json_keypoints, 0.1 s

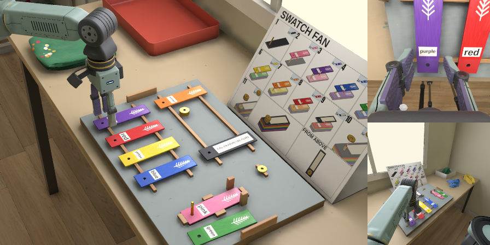R 584 -35 61, 0 0 -100, -25 -97 0, 49. Base. Camera -49 -916 903, 56 54 -63, 70 -71 1
{"arm": {"points": [583.9, -34.6, 180.6, 592.9, -1.3, 60.6, 575.7, -68.1, 60.6]}, "base": [0.0, 0.0, 0.000]}

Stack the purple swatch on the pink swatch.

{"arm": {"points": [584.0, -33.1, 169.6, 592.9, 0.2, 49.6, 575.7, -66.7, 49.6]}, "base": [0.0, 0.1, 0.000]}
